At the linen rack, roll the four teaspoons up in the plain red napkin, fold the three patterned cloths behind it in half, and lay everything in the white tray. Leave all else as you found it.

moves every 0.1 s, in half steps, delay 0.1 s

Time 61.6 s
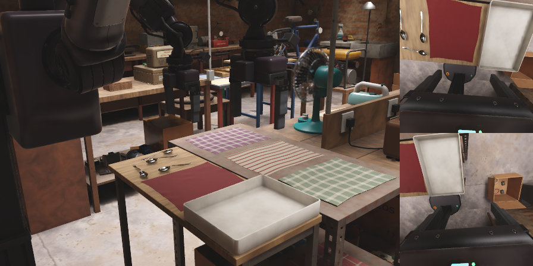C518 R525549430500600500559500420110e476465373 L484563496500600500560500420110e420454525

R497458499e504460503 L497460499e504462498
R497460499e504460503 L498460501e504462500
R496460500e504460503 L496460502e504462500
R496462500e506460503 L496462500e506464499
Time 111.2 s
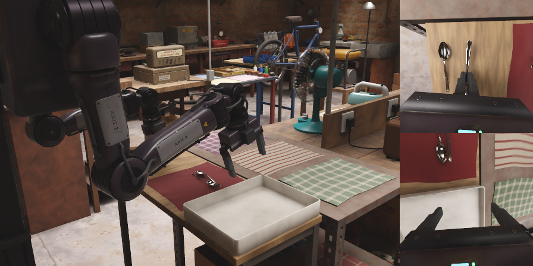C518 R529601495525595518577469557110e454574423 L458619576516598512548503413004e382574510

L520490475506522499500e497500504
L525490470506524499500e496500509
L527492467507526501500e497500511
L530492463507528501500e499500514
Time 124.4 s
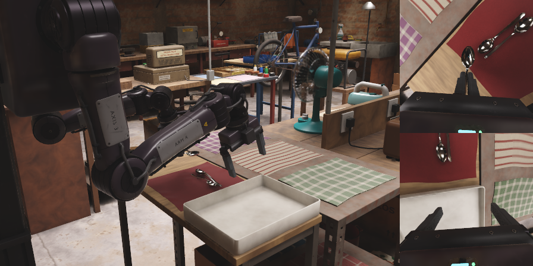C518 R529601495525595518577469557110e454574423 L478614554523596515478520405005e382574518

L527502458503530505500
L528502455502532508500
L529502454502532508500
L528502455500530509500
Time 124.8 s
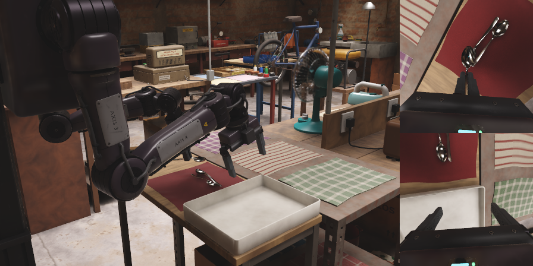C518 R529601495525595518577469556110e454574423 L484615544522597512456521413005e387573519

L527504458500530509500
L524504461499530507500
L522504465498526508500
L519506469497522506500
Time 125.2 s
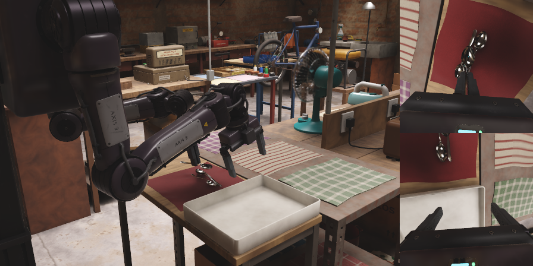C518 R529601495525595518577469556110e454574423 L491616535517598508435517426005e396572518

L517506472498520505500
L511506478498516505500
L507504487496512505500
L504506491496508505500
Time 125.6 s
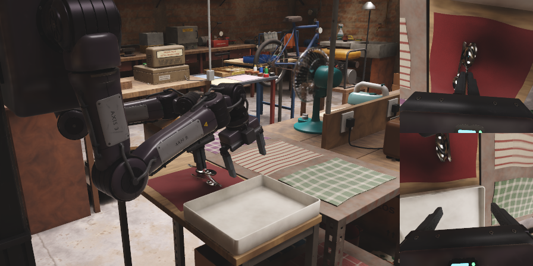C518 R529601495525595518577469556110e454574423 L495618529513599504424512437005e402570516

L502508495497506504500
L500508496499504503500
L501508497499502503500
L499510498497502504500
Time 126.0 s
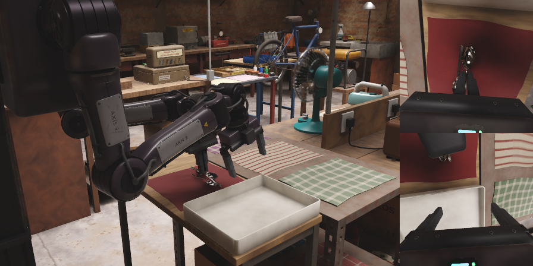C518 R529601495525595518577469556110e454574423 L496620528510599501420508440005e405570515

L499510498497502504500
hold
L498500501
hold
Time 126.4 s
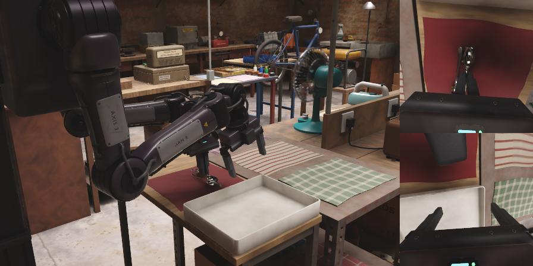C518 R529601495525595518577469556110e454574423 L497622527507600499419506441005e407569516

hold
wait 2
L497504499
L497510499498500501500
L498510501
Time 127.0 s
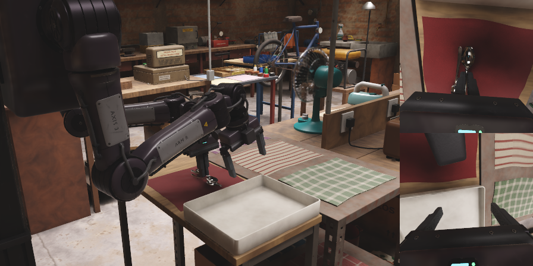C518 R529601495525595518577469556110e454574423 L496623527507600499419505441005e407569516

L498508501498500501500
hold
L497502499500500500510
L497500499500500500503
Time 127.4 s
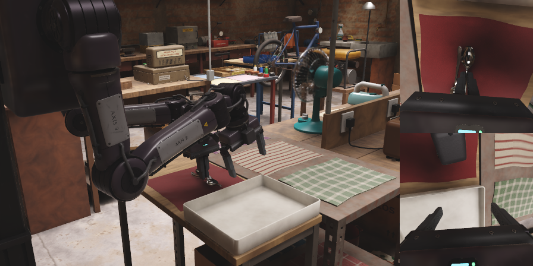C518 R529601495525595518577469556110e454574423 L497625528506600498419504441005e407569517

L497500499500500500508
hold
hold
hold
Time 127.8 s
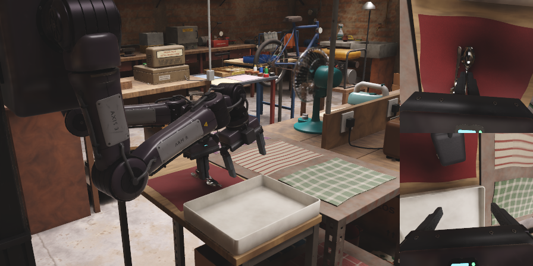C518 R529601495525595518577469556110e454574423 L496625527506600498419504441005e407569517

hold
hold
hold
hold
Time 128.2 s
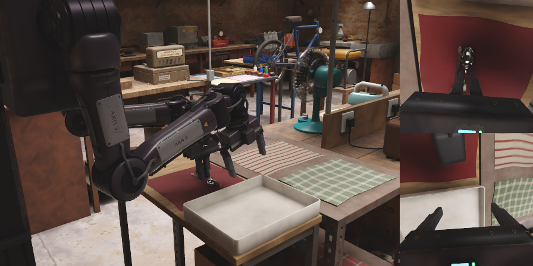C518 R529601495525595518577469556110e454574423 L496625527506600498419504441013e407569517

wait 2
R499500503500500500493 L497486499503500496500
R500502509499500503487 L496472502506500494500
R498506513497500504500 L496470502508500493500
R499508514496500502485 L496474502506500494500
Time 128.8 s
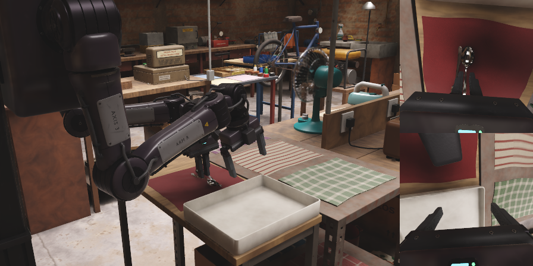C518 R529601496524595518577470557105e454574425 L496622528509600500419507441013e406569516

R497508515497500504500 L497482504504500495500
R496510518497500504492 L497488506504500498507
R495514523496500505500 L498494513
R493516529495500507492 L499498523503500501514
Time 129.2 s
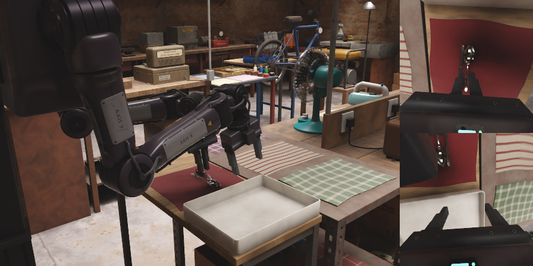C518 R529604500521596516578474557082e457573427 L496618528512599504420512442013e404570517

R489518538495500507500 L501500538501500502500
R486522542495500507491 L501500552499498503513
R484526545493500508500 L502500558499500503500
R483528548493500508492 L502502561502500504507
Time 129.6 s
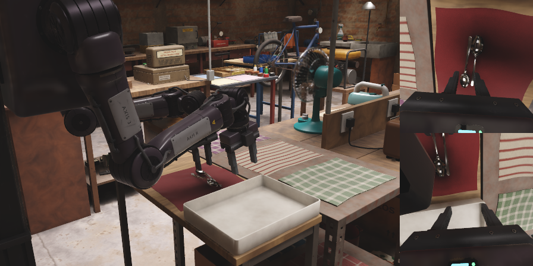C518 R527608508516598511579481558065e461572433 L497618537510599505420511441034e406569519

R484528545493500508500 L503502560502500504500
R485526538496500509491 L503500555499500503507
R487524530495500507500 L503500542499500503500
R489524522495500507500 L502502529499500503500
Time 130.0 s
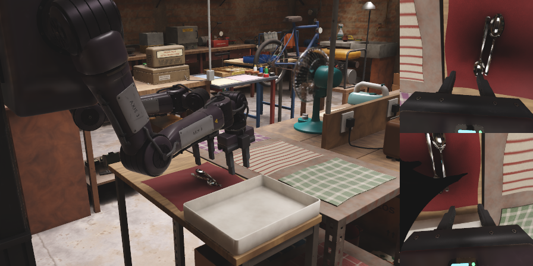C518 R524615518509599506580489559048e465569442 L498619550508600505419509441048e410566525

R493520513497500506500 L502504520499500503500
R497518506497500504500 L500506512497500504500
R497518506497500504500 L499508507497500504500
R496518505497500504500 L500512504499500503500
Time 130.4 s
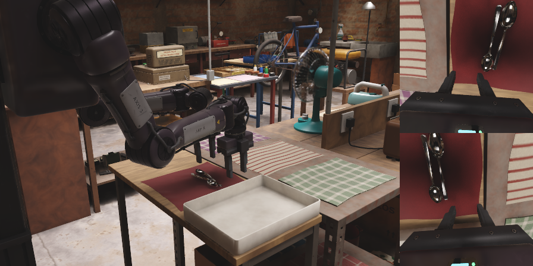C518 R523620522504600503581495559048e467566446 L498620555505600503419506441048e413564528

R497516504497500504500 L500514504499500503500
R499514503 L499514503497500504500e518484520
R498514501499500503500 L498516501497500504500e519484517
R497514499 L500514500497500504500
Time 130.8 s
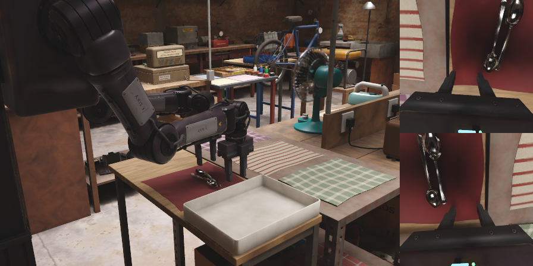C518 R523624523501600501581499559048e468565449 L499624556502600502419503441048e415562530

L499508498
R497500499500500500500
L496498497
hold
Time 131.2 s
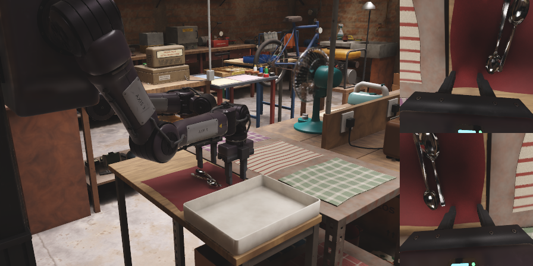C518 R522626523500600500581500559048e469565450 L499626557500600500419501441048e417561531

R499498498
R499502498 L499504498
R499506498 L499508498
R498506496 L497506499498500501500
